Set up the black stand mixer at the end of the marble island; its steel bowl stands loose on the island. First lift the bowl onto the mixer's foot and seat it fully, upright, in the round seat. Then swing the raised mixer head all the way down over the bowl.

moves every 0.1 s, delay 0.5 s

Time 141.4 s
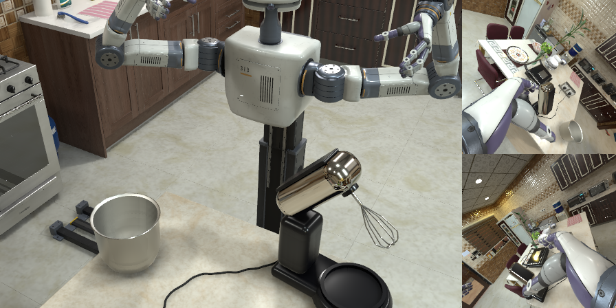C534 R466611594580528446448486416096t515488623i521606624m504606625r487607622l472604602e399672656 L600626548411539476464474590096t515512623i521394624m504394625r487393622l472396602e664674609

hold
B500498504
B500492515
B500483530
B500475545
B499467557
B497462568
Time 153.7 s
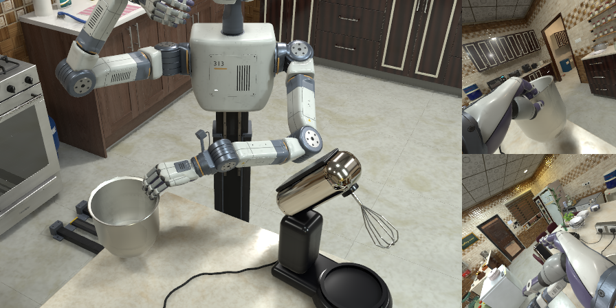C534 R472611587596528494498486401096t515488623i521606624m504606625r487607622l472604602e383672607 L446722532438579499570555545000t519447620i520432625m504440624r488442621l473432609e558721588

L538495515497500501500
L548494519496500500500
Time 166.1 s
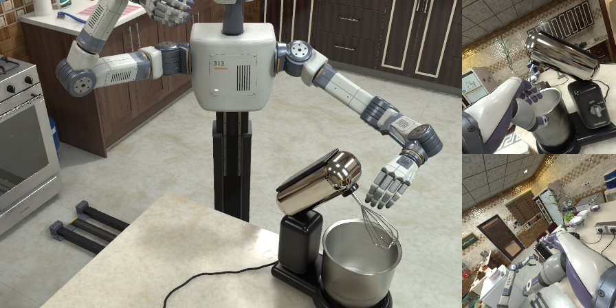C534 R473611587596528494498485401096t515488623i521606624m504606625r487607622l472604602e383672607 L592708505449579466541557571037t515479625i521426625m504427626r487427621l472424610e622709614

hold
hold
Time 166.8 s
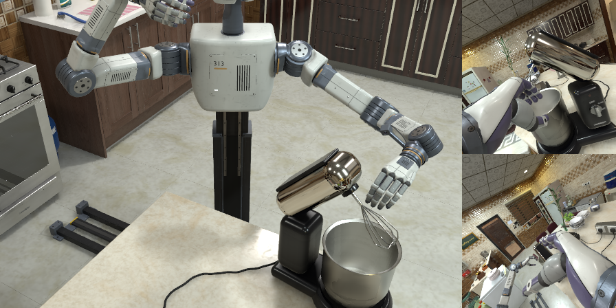C534 R472611587596528494498486401096t515488623i521606624m504606625r487607622l472604602e383672607 L592708505449579466541557571037t515479625i521426625m504427626r487427621l472424610e622709614

L476457521491499495500t500495500i500504500m500506500r500505500l500504500
L473452523491499494500t500495500i500504500m500506500r500505500l500505500
L471451524490498494500t500495500i500504500m500506500r500505500l500505500
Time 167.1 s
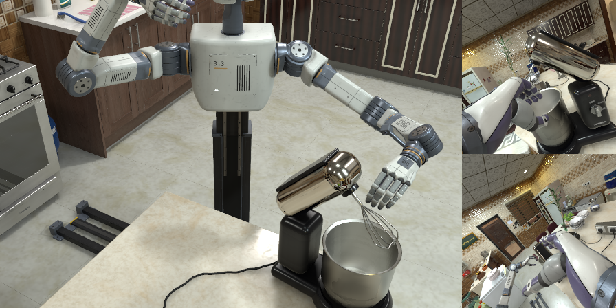C534 R473611587596528494498486401096t515488623i521606624m504606625r487607622l472604602e383672607 L592708505449579466541557571037t515479625i521427625m504427626r487427621l472424610e622709613

L470451522490498495500t500495500i500505500m500506500r500505500l500506500e511482509
L469451521490499495500t500495500i500505500m500506500r500505500l500506500
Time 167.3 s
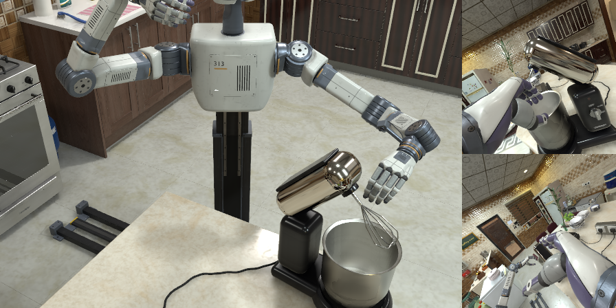C534 R473611587596528494498486401096t515488623i521606624m504606625r487607622l472604602e383672607 L590703507451579463542558570029t515475625i521430625m504432626r487431621l472427610e623708615

L468453515490499495500t500495500i500505500m500506500r500505500l500506500
L464455507490499494500t500495500i500505500m500506500r500505500l500506500
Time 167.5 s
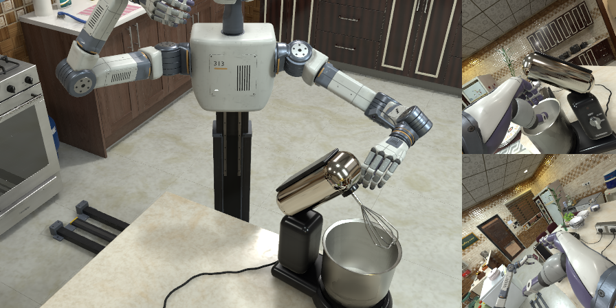C534 R473611587596528494498486401096t515488623i521606624m504606625r487607622l472604602e383672607 L586697510453579460543560567026t515474625i521431625m504434626r487433621l472429610e626707618

L459458495490499494500t500495500i500505500m500506500r500505500l500506500
L455463483490499494500t500495500i500505500r500505500l501506500
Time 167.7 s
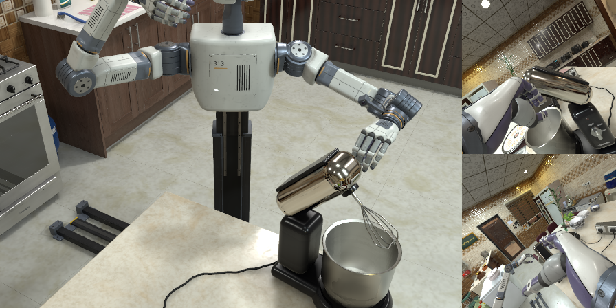C534 R473611587596528494498486401096t515488623i521606624m504606625r487607622l472604602e383672607 L579685515458577452545563562018t515470625i521435625m504439626r487437622l472433610e629704620

L460477471491498495500t500495500i500505500r500505500l501506500
L470495461491498495500t500495500i500505500r500504500
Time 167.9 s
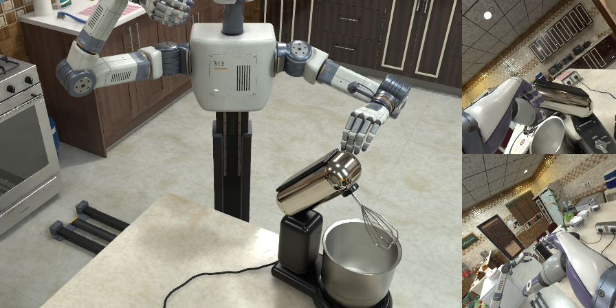C534 R473611587596528494498486401096t515488623i521606624m504606625r487607622l472604602e383672607 L574675519461575447547566559011t515467625i521438625m504443626r487440622l472437610e630700621

L486512459493499496500i500505500
L500520466495499498500t501489496i500505498m500503498
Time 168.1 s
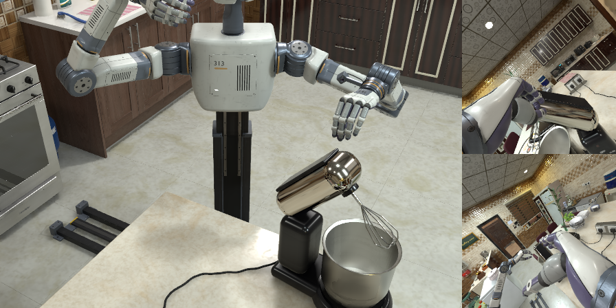C534 R473611587596528494498485401096t515488623i521606624m504606625r487607622l472604602e383672607 L567666520465573441549568554005t515464625i521441625m504446626r487443622l472441610e629698618

L513521474t502480492i500510496m500505497
L520518479500498501500t501487495i500506497m500503498
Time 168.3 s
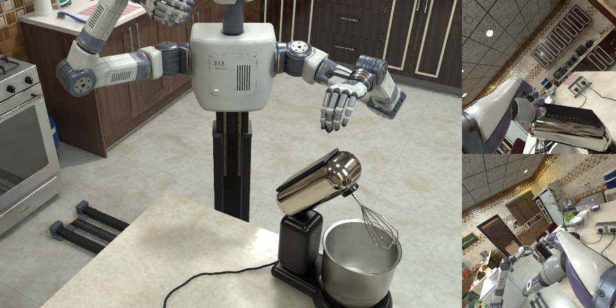C534 R473611587596528494498486401096t515488623i521606624m504606625r487607622l472604602e383672607 L558659516468570436552569550000t515461625i521444625m504449626r487446622l472444610e625695611

L525514479502497502500t500493497i499504498m500502499
L529516477504495503500t500498499i499502499m500503500l500502500
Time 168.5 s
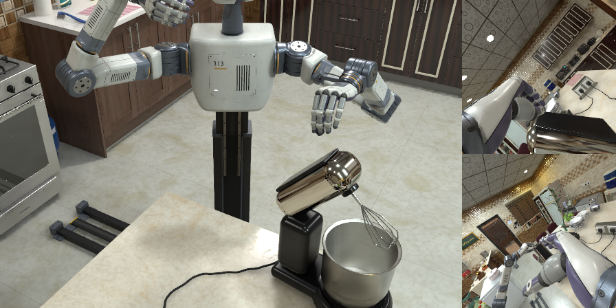C534 R472611587596527494498486401096t515488623i521606624m504606625r487607622l472604602e383672607 L552659508471568432554570547000t515459625i521446626m504449626r487449622l473447610e619694604

L533521474505495504500l500504500
L533525474505495504500r500501500
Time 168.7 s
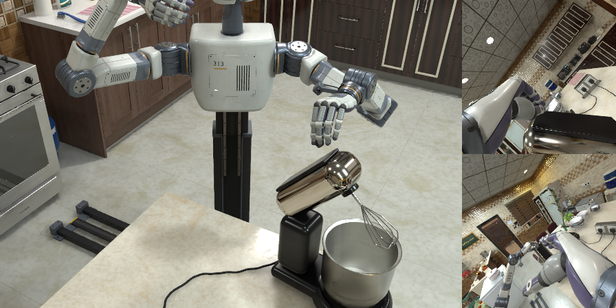C534 R472611587596528494498486401096t515488623i521606624m504606625r487607622l472604602e383672607 L553663501472566430554571546000t515457624i521447626m504450625r487449622l473448610e615696602

L530527476505495504500
L526527479505495504500
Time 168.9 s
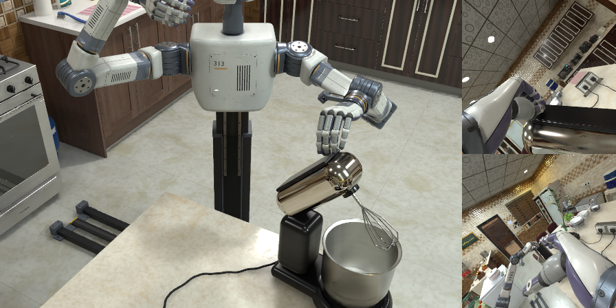C534 R473611587596528494498485401096t515488623i521606624m504606625r487607622l472604602e383672607 L557666498472566430553571546000t515455624i522447626m504450625r487449622l473448610e615697601

L521525483504495503500e499502500
L517522486503496502500t500494498i500504499m500501498l500499500e499502500
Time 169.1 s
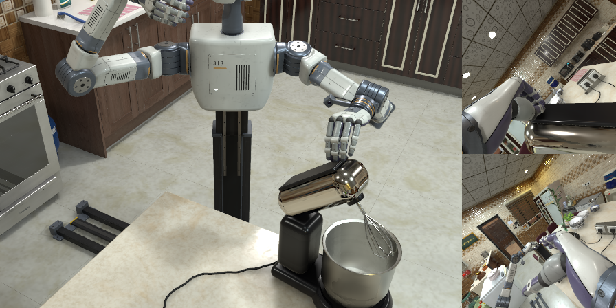C534 R472610588596527494498485401096t515488623i521606624m504606625r487607622l472604602e383672607 L562668494473567431550571550000t515456624i521446625m504450626r487449622l473448610e614698601

L514520489503496502500t501492497i500505498l500496500
L512518491503497502500t501491497i499506498r500500499
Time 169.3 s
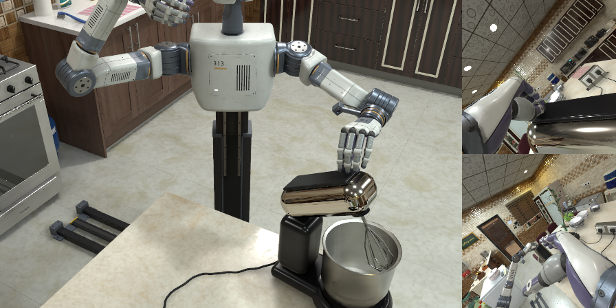C534 R472611587596528494498486401096t515488623i521606624m504606625r487607622l472604602e383672607 L568673489473569432547571553000t515457624i521446626m504450626r487450622l473451610e613698600

L509516492502497502500t501490497i499506498m500502499
L507515494502498501500t501490496i499507497
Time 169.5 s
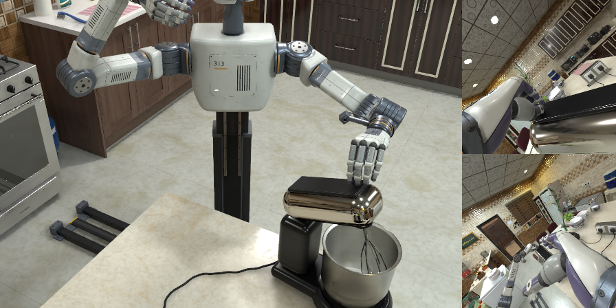C534 R473611587596528494498486401096t515488623i521606624m504606625r487607622l472604602e383672607 L573678485473570434543570557000t515456624i521446626m504451626r487450622l473451610e613699600

L506513495502498501500t501489496i499508497
L505511496501498501500t502488495i499509497m501504498
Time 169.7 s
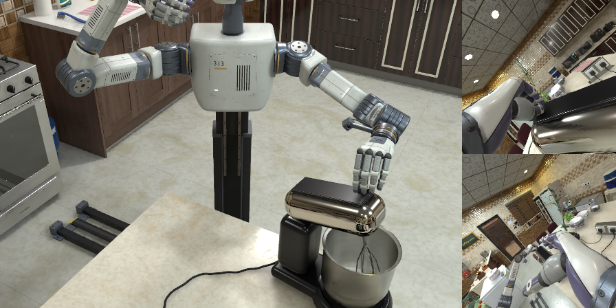C534 R472611587596528494498485401096t515488623i521606624m504606625r487607622l472604602e383672607 L576682482474571435541569560000t515456624i521446626m504451625r487450622l473451610e613699600

L504508497t501496499i500504499m501501499r500499501
Lt500499499i500503499
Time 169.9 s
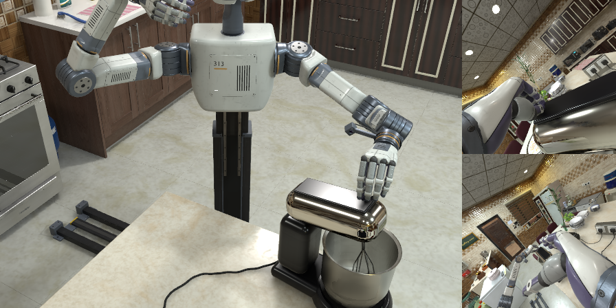C534 R473611587596528494498486401096t515488623i521606624m504606625r487607622l472604602e383672607 L578686481475572436538569562000t515455624i521446626m504450625r487450621l473448610e612700600

L500502499501500500500i500503499
Li500503499
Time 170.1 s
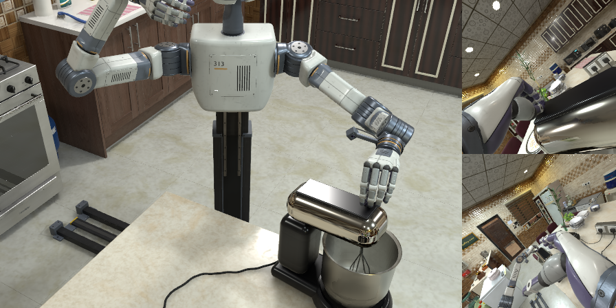C534 R473611587596528494498486401096t515488623i521606624m504606625r487607622l472604602e383672607 L580689480475573436537568563000t515454624i521446626m504450625r487450621l473448610e611701599

Lt501493497i500506498m500503499r500501499
L500501500t502486494i499510496m500505498r500502499l500499500
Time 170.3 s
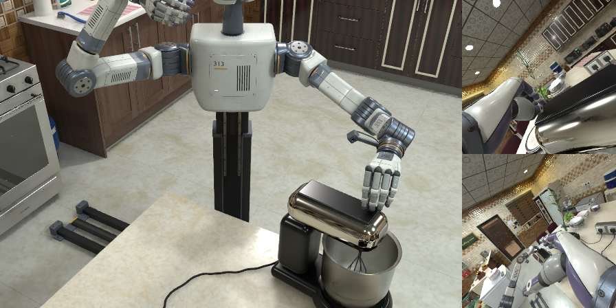C534 R472611587596528494498486401096t515488623i521606624m504606625r487607622l472604602e383672607 L581691479475573436535568564000t515454623i521446626m504450625r487450621l473448610e611702599

L501494501t501496497i500502498m500497499r500495500l499493501
L502484504t500517501i501485501m500483501r500481502l497483501
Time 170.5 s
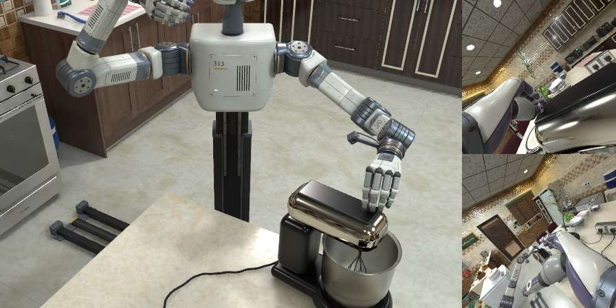C534 R472611587596528494498486401096t515488623i521606624m504606625r487607622l472604602e383672607 L581691479475573436535568564000t515454623i521445626m504449625r487449622l473448610e611702599

L504472509t499530502i501477501m500476502r500477501l500477500
L506466516t499530502i500479501m500477501l501481499
L509464524i499488499r500490499
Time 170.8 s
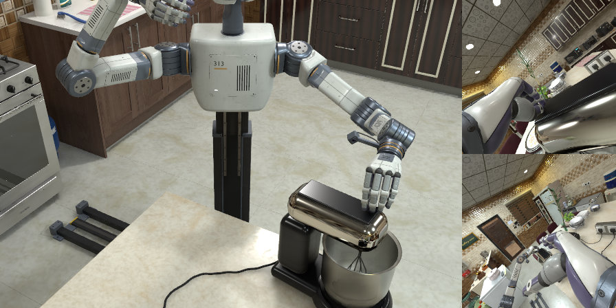C534 R473611587596528494498485401096t515488623i521606624m504606625r487607622l472604602e383672607 L581691479475573437535568565000t515454623i522445626m504450625r487450621l473448610e611702599

L512463531t500507500r500493499l501494499
L513466533r500495500
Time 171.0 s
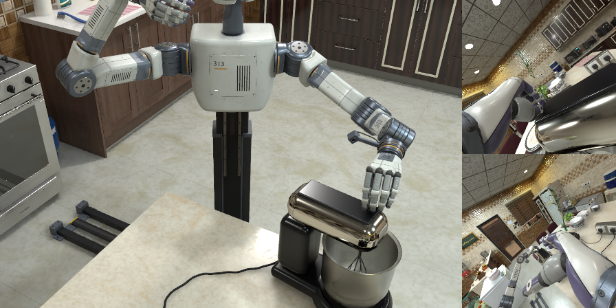C534 R473611587596528494498486401096t515488623i521606624m504606625r487607622l472604602e383672607 L581690479475573437535568565000t515454622i522445625m504448625r487447621l472444610e611702599

L512470532
L510475527t501499500i500501500
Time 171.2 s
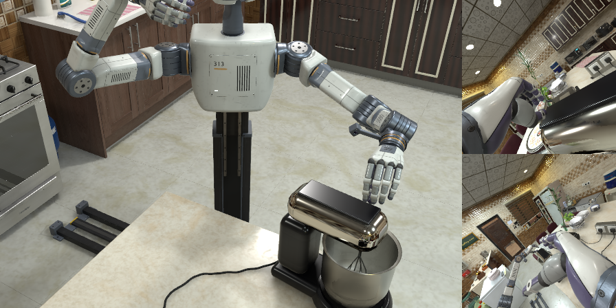C534 R472611587596528494498486401096t515488623i521606624m504606625r487607622l472604602e383672607 L582684481475573437535568565028t515473624i522429627m504431626r487431622l471428611e612700600

L508480521
L504489511
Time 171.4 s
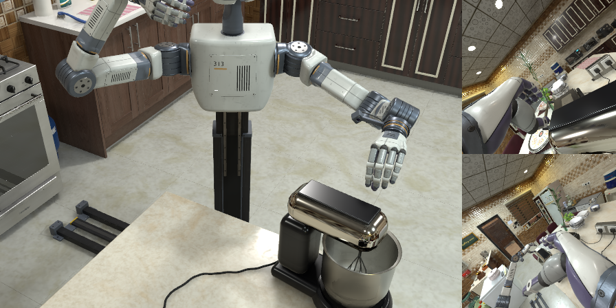C534 R472611587596528494498486401096t515488623i521606624m504606625r487607622l472604602e383672607 L584677486475573437535568565046t514484624i522423626m504423626r487426622l472422610e615698601

L501496504
hold
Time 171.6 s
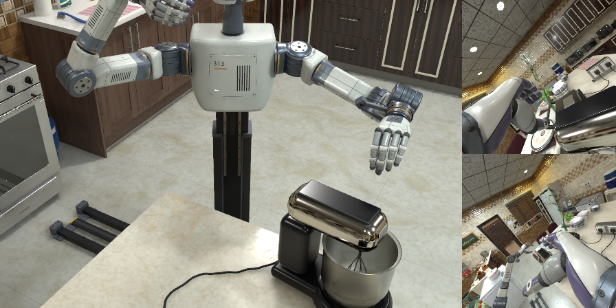C534 R473611587596528494498486401096t515488623i521606624m504606625r487607622l472604602e383672607 L587671492475573437535568565048t514485624i521422626m504422626r487422622l473420609e619696605

hold
hold
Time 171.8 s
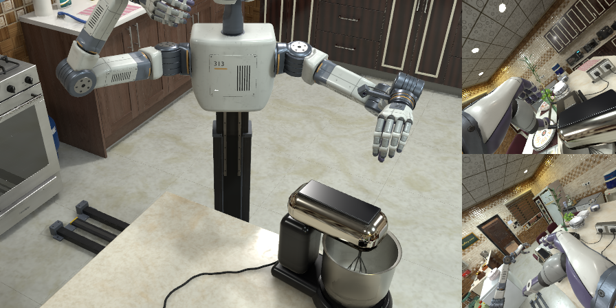C534 R473611587596528494498486401096t515488623i521606624m504606625r487607622l472604602e383672607 L589666498475573436535568565047t515485624i521422626m504422626r487422622l473419609e622694608

hold
hold
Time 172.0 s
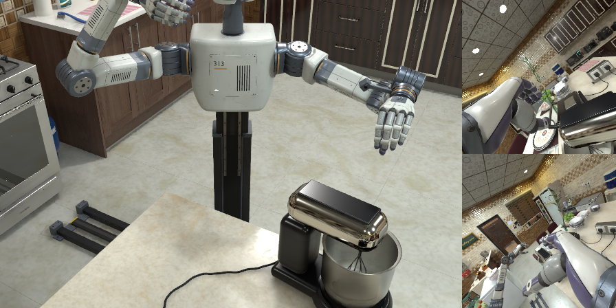C534 R473611587596528494498486401096t515488623i521606624m504606625r487607622l472604602e383672607 L589664500475573437535568565047t515484624i521423626m504422626r487422622l473419609e624693610

hold
hold
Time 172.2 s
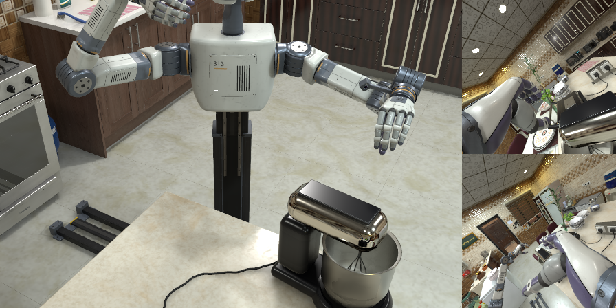C534 R472611587596528494498486401096t515488623i521606624m504606625r487607622l472604602e383672607 L589664500475573437535568565047t515484624i521423626m504422626r487422622l473419609e624693610

hold
hold
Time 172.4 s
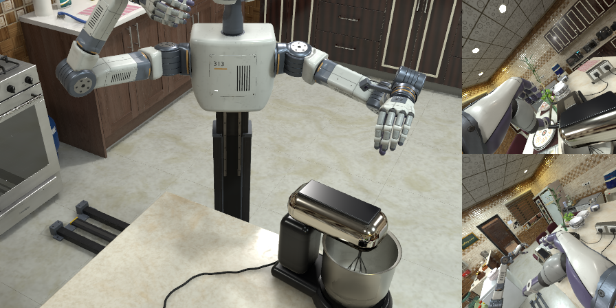C534 R473611587596528494498486401096t515488623i521606624m504606625r487607622l472604602e383672607 L589664500475573437535568565047t515484624i521423626m504422626r487422622l473419609e624693610

hold
hold
